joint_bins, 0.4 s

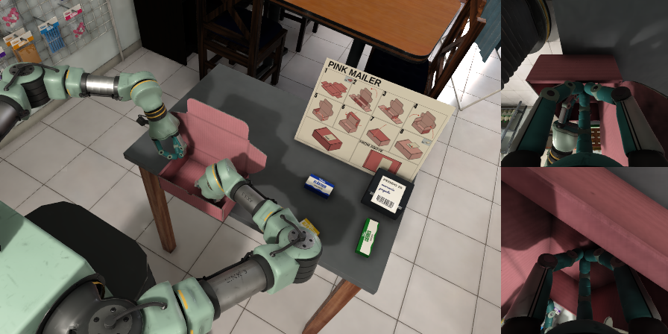R joints 75 32 -95 102 -133 63 61, 533 -45 817, 28 39 -88, -96 9 -27, 4, tips 0 -11 146, 7 4 144, -9 6 147. L joints 84 31 -92 89 -107 80 64, 545 83 887, 2 -34 -94, 85 50 -16, 2, tips 0 8 145, 8 -5 146, -9 -5 146. Torso joints 343. Base. Camera 30 -412 1753, 55 26 -80, 51 -86 7

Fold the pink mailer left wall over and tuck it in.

128 128 128 128 128 128 128 59 128 128 128 128 128 128 128 128 128 132 142 138 138 135 127 130 118 128 157 127 151 116 127 110 118 128 128 128 128 128
